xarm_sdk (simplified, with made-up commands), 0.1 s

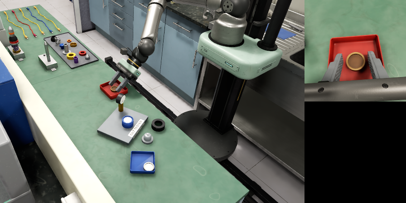R 540 -171 24, 76 2 -65, 2 -100 0, 46. Camera 1043 663 768, -50 -57 -65, -79 61 7
arm.set_servo_cartesian([539.6, -170.6, 24.5, 179.8, -49.3, 1.4])
arm.set_gripper_position(353)

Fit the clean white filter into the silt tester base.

arm.set_servo_cartesian([534.0, -170.3, 39.3, 179.9, -49.3, 1.4])
